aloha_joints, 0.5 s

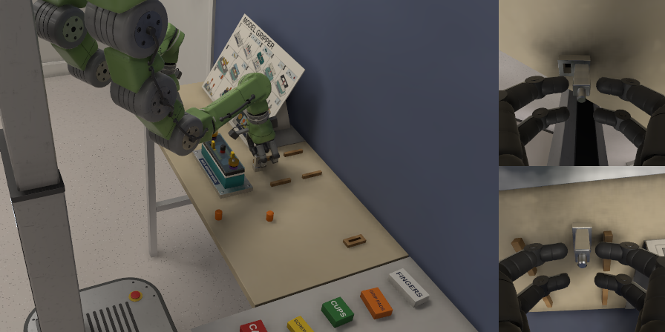R joints -28 12 10 72 142 101 91, 521 6 37, 21 -2 -98, 7 100 0, 26, tips 19 -21 131, 18 21 131, -18 21 131, -18 -21 131. L joints 30 -30 49 72 134 130 -131, 309 324 37, -17 -13 -98, 60 -80 0, 26, tips 18 21 131, 18 -21 131, -18 -21 131, -18 21 130. Torso joints 818. Base. Camera -173 -1188 1050, 38 70 -60, 90 -42 8
[0.529, -0.521, 0.860, 1.256, 2.347, 2.272, -2.279, 0.20, 0.018, 0.021, 0.131, 0.018, -0.021, 0.131, -0.018, -0.021, 0.131, -0.018, 0.021, 0.130, -0.491, 0.216, 0.169, 1.257, 2.481, 1.767, 1.582, 0.21, 0.019, -0.021, 0.131, 0.018, 0.021, 0.131, -0.018, 0.021, 0.131, -0.018, -0.021, 0.131, 0.818, 0.000, 0.000, 0.000]

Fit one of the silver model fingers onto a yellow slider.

[0.532, -0.514, 0.846, 1.255, 2.360, 2.251, -2.268, 0.07, 0.018, 0.013, 0.131, 0.018, -0.011, 0.131, -0.018, -0.011, 0.131, -0.018, 0.010, 0.131, -0.490, 0.220, 0.161, 1.249, 2.491, 1.746, 1.592, 0.07, 0.019, -0.013, 0.131, 0.018, 0.012, 0.131, -0.018, 0.011, 0.131, -0.018, -0.012, 0.131, 0.818, 0.000, 0.000, 0.000]
